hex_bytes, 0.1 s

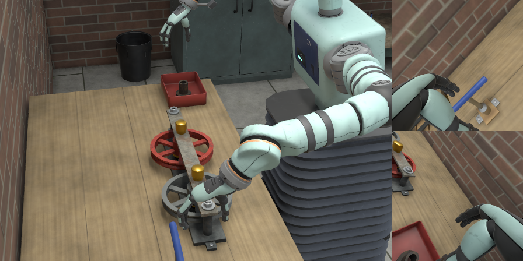R -60 767 1760, 2 100 -3, -86 0 -51, 70, tips 13 -2 105, 18 80 106, 4 81 105. L 20 775 892, -1 100 3, 98 1 18, 69, tips 13 2 105, 18 -80 106, 3 -81 105. Base. Camera 970, 0 53 85, 100 0 0

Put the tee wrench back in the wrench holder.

7FD8048028008008002088008008008008008008008008008058417DA800800800206800800800800800800800800800800800800
